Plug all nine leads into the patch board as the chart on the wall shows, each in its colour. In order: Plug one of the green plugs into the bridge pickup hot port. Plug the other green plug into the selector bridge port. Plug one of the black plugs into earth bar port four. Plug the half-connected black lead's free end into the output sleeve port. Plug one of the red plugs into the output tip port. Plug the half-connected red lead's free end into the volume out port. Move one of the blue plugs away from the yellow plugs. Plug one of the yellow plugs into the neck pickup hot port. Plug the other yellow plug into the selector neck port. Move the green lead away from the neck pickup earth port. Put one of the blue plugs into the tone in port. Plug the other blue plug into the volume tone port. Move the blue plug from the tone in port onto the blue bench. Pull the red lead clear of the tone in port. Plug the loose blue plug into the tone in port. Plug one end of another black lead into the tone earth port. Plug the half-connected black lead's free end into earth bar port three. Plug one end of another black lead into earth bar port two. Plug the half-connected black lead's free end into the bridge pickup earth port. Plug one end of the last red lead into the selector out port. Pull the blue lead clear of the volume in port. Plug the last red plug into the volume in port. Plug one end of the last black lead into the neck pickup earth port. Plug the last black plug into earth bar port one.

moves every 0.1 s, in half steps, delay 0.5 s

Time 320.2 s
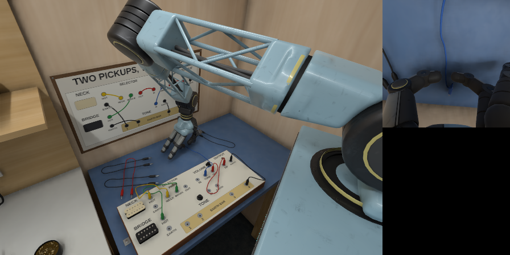C536 R497679452500600500424500434019t500478658i530625657m500520660r470624657e471527376

hold
Rt500501500m500498499
Rt500504499i500497503m500492497r500497502
Rt500510496i500494505m500483492r500494505
Rt500515492i500492506m500476486r500493506
Rt500516492i500492506m500479487r500492506
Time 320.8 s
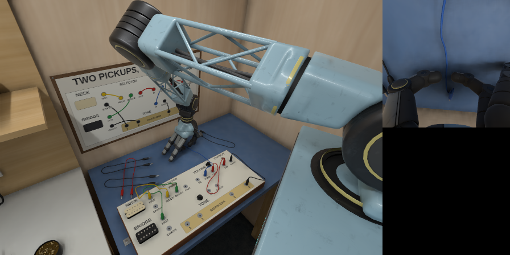C536 R497680452500600500424500435018t500478657i530625657m500520659r470624657e471528376

Rt500514494i500492506m500484492r500492506
Rt500514493i500492506m500483491r500492506
Rt500515492m500481489r500492506
Rt500516491i500492506m500480488r500492506
Rm500479488
Rt500517490i500492506m500478487r500492506
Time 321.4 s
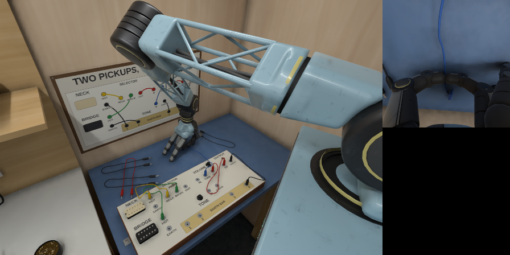C536 R497681452499600499424498435000t500486654i530620661m500506653r470620661e472528377

Rm500478486
Rt500518489i500492505m500477485r500492505
Ri500492505r500492505
Rt500518488i500492505r500492505
Ri500492505m500476484r500492505
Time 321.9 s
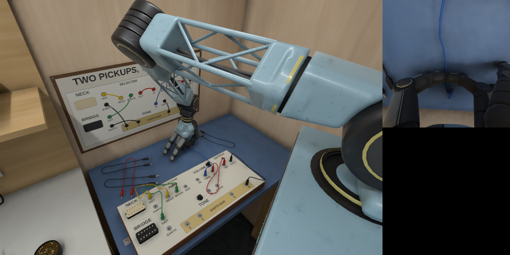C536 R497680452498600499424498435000t500488657i530616664m500506656r470616664e472527378

Ri500492505
R502506501t500518487i500492505m500476483r500492505
R501496503t500519487i500492505r500492505
R497480505i500492505r500492505
R493458507i500492505r500492505
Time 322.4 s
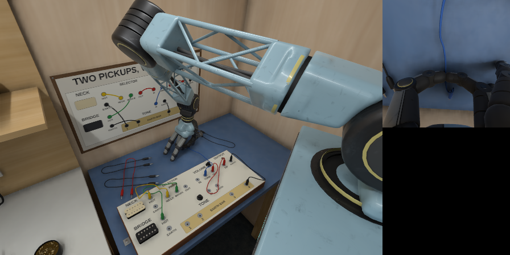C536 R497680452498600499424497435000t500488658i530613666m500506657r470613666e472527378

R487442506i500492505m500475483r500492505
R482428506i500492504r500492504
R477420507i500491504r500493504
R472416506t500519486i500494503m500475482r500495502
R471416505r500496502
R470426503
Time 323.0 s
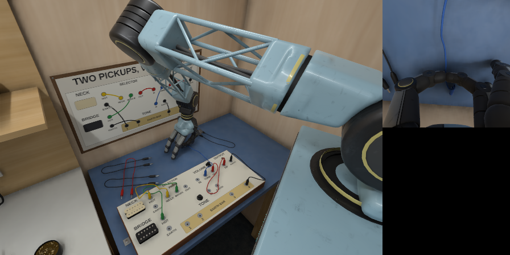C536 R496674453499600500424499435000t500489658i530605671m500507658r470605671e471522375

R475436503
R479452503
R485464502
R491482499
R497494501
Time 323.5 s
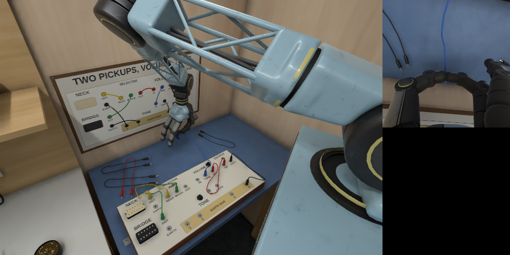C536 R490653454500600500424500435000t500489659i530595676m500507658r470595676e469509367

hold
hold
hold
hold
hold
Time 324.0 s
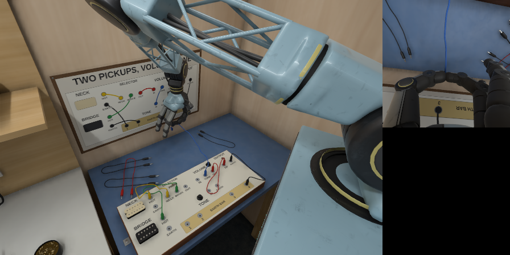C536 R485644454500600500424500435000t500489659i530595676m500507658r470595677e468505364

hold
hold
hold
hold
R505498492498514499500
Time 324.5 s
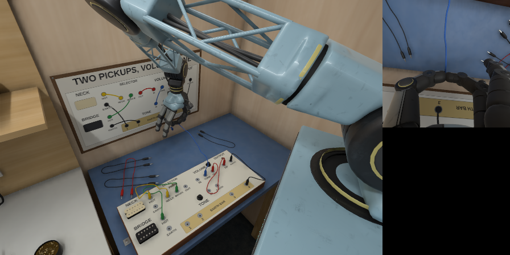C536 R485644455500600500424500435000t500489659i530595676m500507658r470594677e468505364

R512498484497528498500
R515498479497536498500
R517498480497536498500
R517496480495536497500
R517496480495534497500
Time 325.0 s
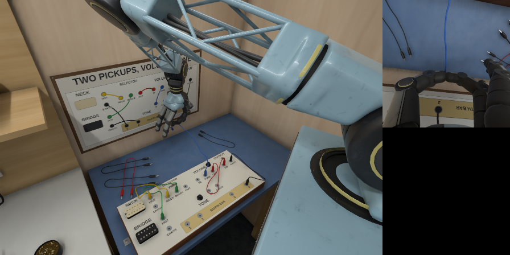C536 R485644455500600500424500435000t500489659i530595676m500507658r470594677e468505364

R515498479494534499500
R516498482496536500500
R516498482496536500500
R515496479494534499500
R515496479494534499500
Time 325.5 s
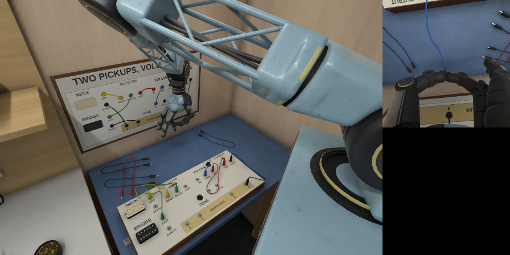C536 R490643449501600496407500463000t500489659i530595676m500507658r470594677e466506361

R516498482496536500500
R516498482496536500500
R516498482496536500500
R511498490494534501500
R505500496494534501500
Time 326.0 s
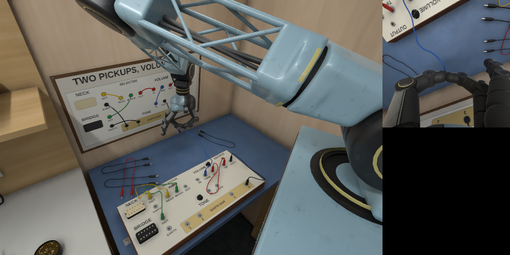C536 R494642444500600492400500494000t500489659i530595676m500507658r470594677e466505360

R503500499494536501500
R500500500494534501500
R500498500497520501500
hold
hold
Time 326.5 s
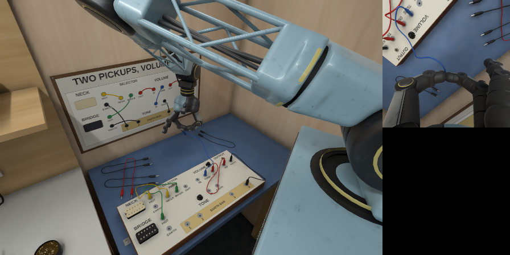C536 R497642440497599489403500526000t500489659i530595676m500507658r470594677e466505361

hold
hold
hold
R500500500500502500500
hold
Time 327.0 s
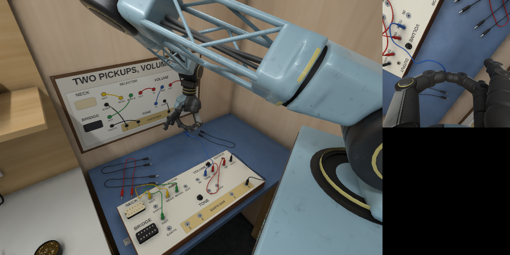C536 R497642440494599487410500544000t500489659i530595676m500507658r470594677e467505362

R504502500502500501500t500518487i500499500m500477484
R517504506506496499500t500515490i500498501m500481488r500498500
R532506513507492497500t500511493i500498501m500486493r500498501
R547510520508490495500t500509494m500489494r500499500
R561514526509490496500t500508495m500491496
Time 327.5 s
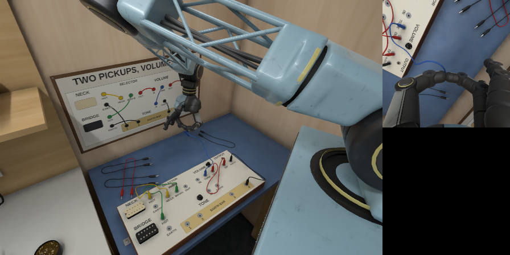C536 R497642440494599487410500544000t500489659i530595676m500507658r470594677e467505362

R576518533509490496500t500507496i500501499m500493497r500501500
R585518537509490496500t500506496m500494497
R592520538509492496500m500495497r500501500
R591520540509492496500i500501500m500495498r500501499
R585518541t500505496i500502499m500496498r500502499
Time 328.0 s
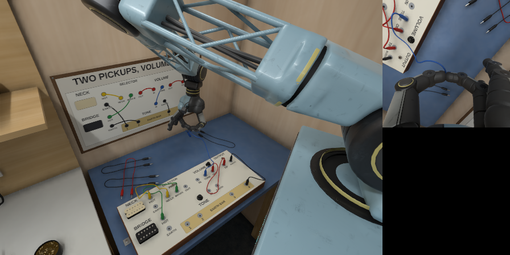C536 R503643443496600491408500540000t500488659i530593677m500507659r470593677e468506364

R576514548i500504499r500503498
R565510547503500499500t500505497i500505498r500504498
R551506546i500505498r500505498
R534500540i500504498m500497499r500505498
R520496532i500504498r500504498
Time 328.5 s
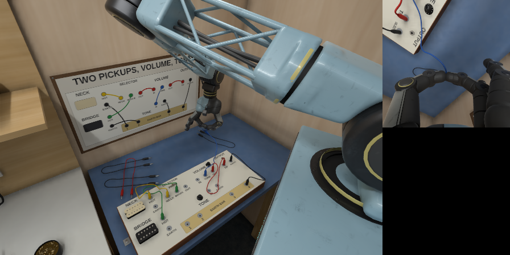C536 R527649453500600499405500531000t500488659i530594676m500507659r470594677e476512379

R510498518i500503498r500503498
hold
Ri500502499r500502499
Ri500502499
hold
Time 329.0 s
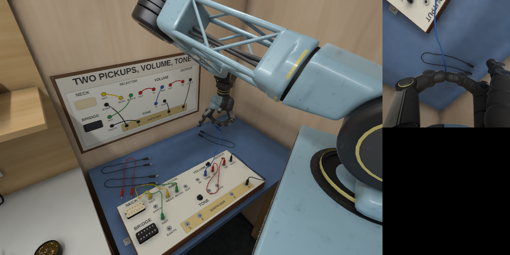C536 R540650464500600500405500531000t500488660i530600674m500507659r470600674e484515388

hold
Rr500501499
hold
hold
hold
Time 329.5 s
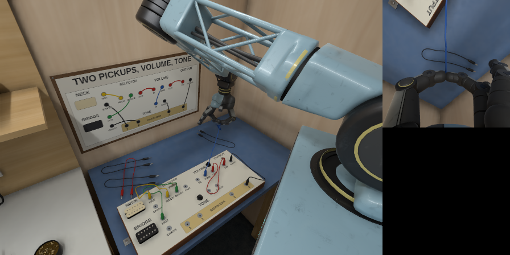C536 R541650466500600500405500531000t500488660i530604672m500507659r470604672e485516390

R504498509
R506496518
R509496524
R509496524
R510496525
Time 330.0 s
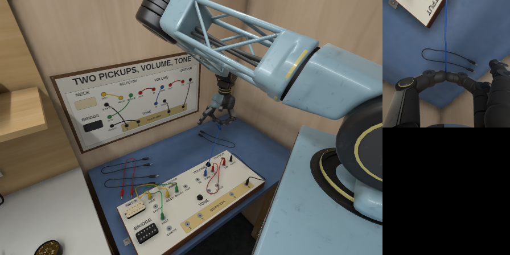C536 R541650466500600500405500531000t500488660i530604672m500507659r470605671e485516390

R510496522t500503498i500501499
R503498514
R500498504
hold
hold
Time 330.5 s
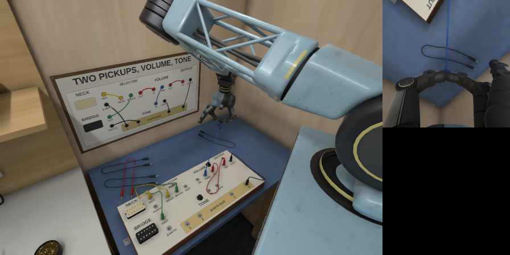C536 R543649471500600500405500531000t500490659i530604672m500507660r470605671e487517392

hold
Rt500503498i500501500m500497499r500501500
Rt500502498i500503499r500503499
Ri500503498r500503498
Ri500502498m500498498r500503498
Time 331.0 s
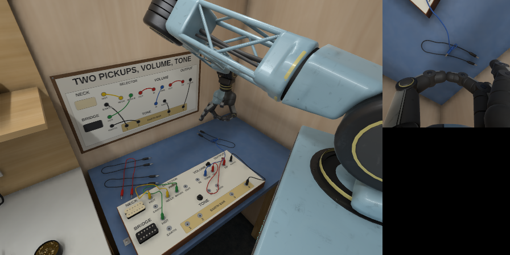C536 R544649474500600500405500531000t500489659i530605671m500508660r470605671e488518393

Rt500502498i500502499
Ri500502499
R500500500500504500500t500500498i500502499m500499499r500502498
R499500497500508500500t500495499i500507495m500505500r500507495
R498502496500516500500t500490500i500513490m500511501r500513491
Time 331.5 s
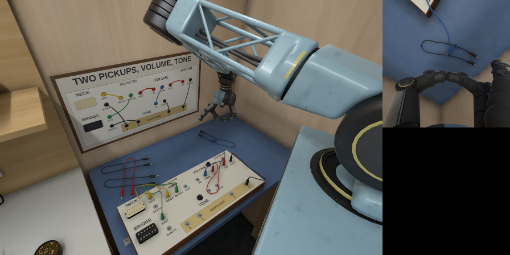C536 R544649474500600500405500531000t500489659i530608669m500508660r470608670e488518393

R496504495500526500500t500489501i500513490m500512501r500511492
R495514492500532500500t500492500m500508501r500508493
R494526491500534500500
R493542489500536500500
R493554489500536500500
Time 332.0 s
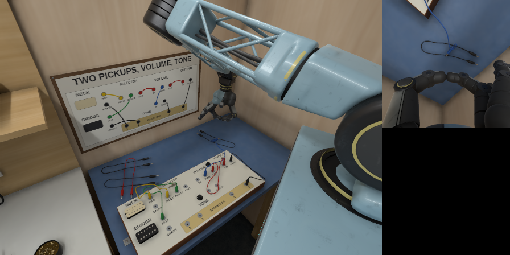C536 R543649473500600500407500537005t500485658i530616664m500513659r470617664e488518393

R494560491500534500500t500500501m500499500
R495556492500532500500t500501501
R494546494499528502500t500501500
R496532495500522500500
R499518497500514500500
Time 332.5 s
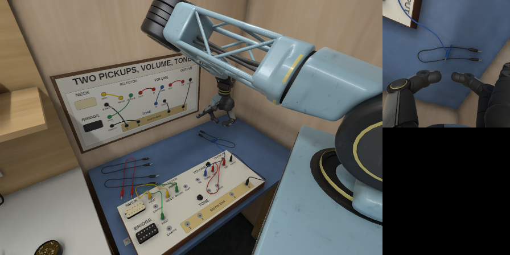C536 R542658471500600500423500564020t500477657i530625657m500521660r470624657e486524393

hold
hold
hold
R493514496
R486528492
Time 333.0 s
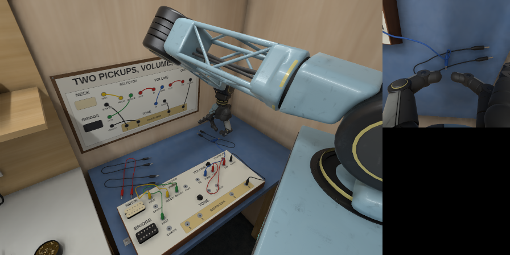C536 R541668470500600499440501580019t500478658i530625657m500520660r470624657e486532393

R486540492
R489542495
R495538497
R498530499
R500520500
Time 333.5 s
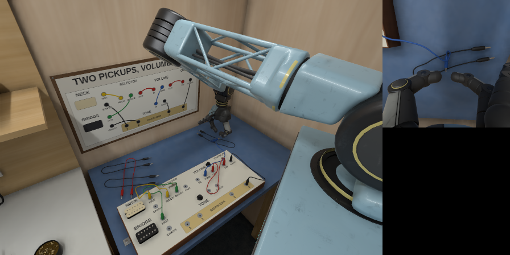C536 R540671469500600499440500580019t500478658i530625657m500520660r470624657e486533393

R500512500
R500506500i500502498
hold
Ri500499500
Rt500500501
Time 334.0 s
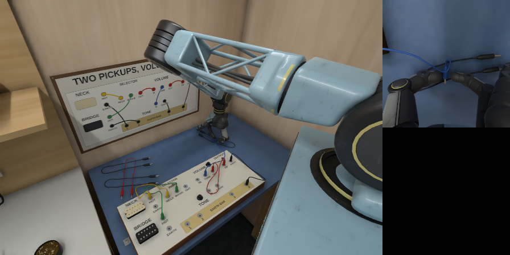C536 R538680468500600499440501580019t500478658i530625657m500520660r470624657e486539394

hold
R501504498500500500500t500503501m500497501
Rt500504500m500496500
Rt500504500m500495500
Rt500504500m500495500
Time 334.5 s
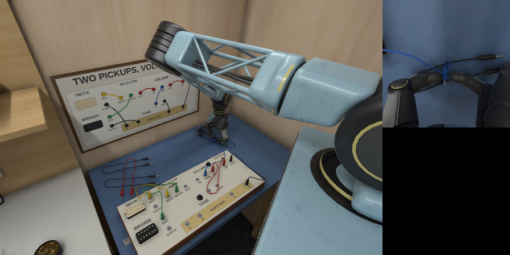C536 R538680468500600500440500580018t500478657i530622659m500519660r470624657e486539394

Rm500496501
Rt500503501m500496501
Rt500499500m500499500
Rt500505496i500502498m500489493r500497503
Rt500512492i500499501m500479486r500495505
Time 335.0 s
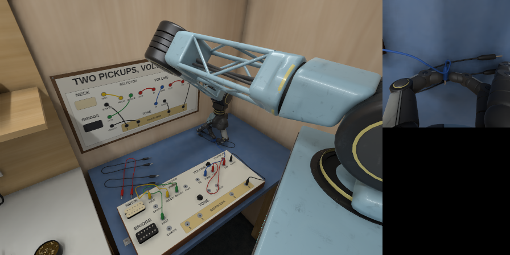C536 R538680468500600500440500580009t500482657i530620661m500515660r470624657e486539394

Rt500516490i500495504m500475483r500493506
Rt500513492i500493506m500480487r500492506
Rt500513494m500480488r500492506
R501506498i500494505m500479487r500492506
Rt500514493r500492506
Rt500514492i500493505m500477485
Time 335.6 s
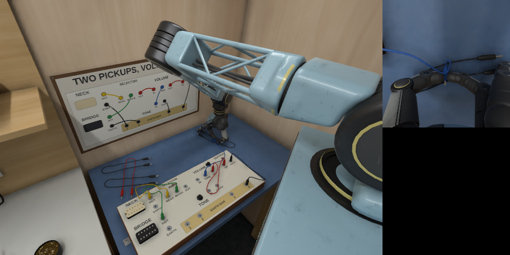C536 R538680468499600500440499580003t500484656i530620661m500510658r470622660e486539394

Rt500515492r500492505
Rt500515491m500476484r500492505
R502508497
Rt500516490i500495503m500474482r500492505
hold
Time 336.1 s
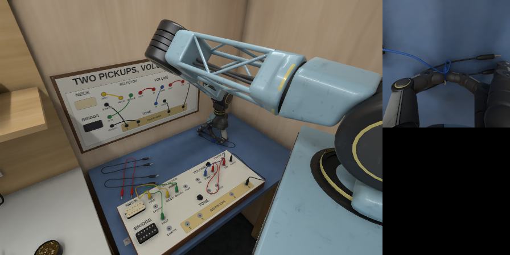C536 R538680469499600501440498580002t500485657i530616665m500510659r470616664e486539394

R503506495t500517489i500495503m500473481r500492505
R503504495
R503496495t500518489i500496503r500492505
R502486497e491508492
R502476497r500492505
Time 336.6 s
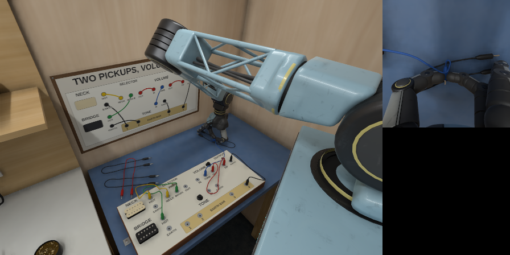C536 R538680469498600502440497580002t500485657i530613667m500510659r470613666e486538394

R501468498m500472480r500492505
R500472500r500491504
R502486501r500493504
hold
R500500500
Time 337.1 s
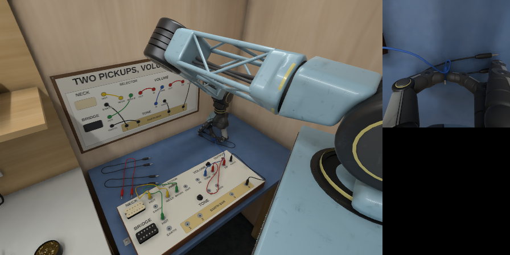C536 R538677468499600501440499580001t500486657i530607671m500510660r470605671e485537393

hold
R503492499500490500500
R505482503500474500500
R513478506500464500500
R523482505500462500500
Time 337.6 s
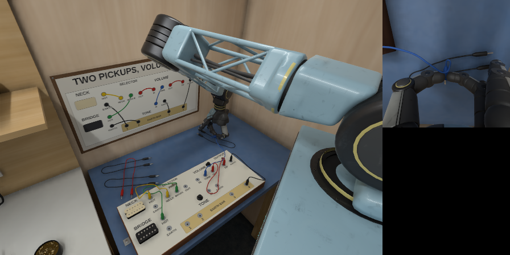C536 R538673468500600500440500580001t500486657i530607671m500510660r470596676e485535392

R527490505500462500500
R529496506500462500500
R527502510500462500500
R527504514500462500500
R523506516500460500500
R522506518500460500500
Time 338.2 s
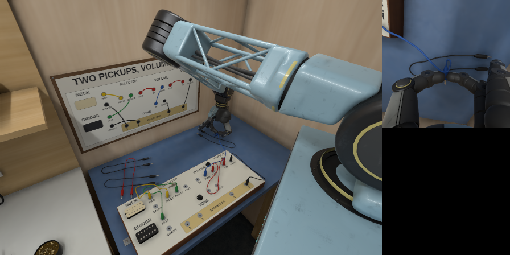C536 R542670469500600500421500562001t500486657i530607671m500510660r470595676e487532394

R523506519502462501500
R525506520502462501500
R521506523503470499500
R517506522501482498500
R508504517500492500500
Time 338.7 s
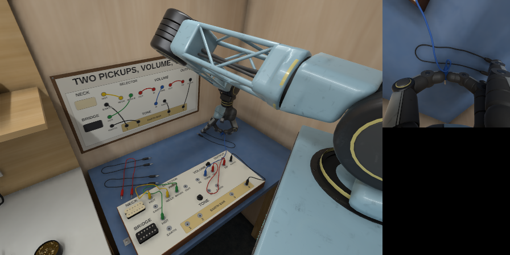C536 R548670472500600499405500530001t500486657i530607671m500510660r470595676e492533399

hold
R501502503
hold
hold
hold
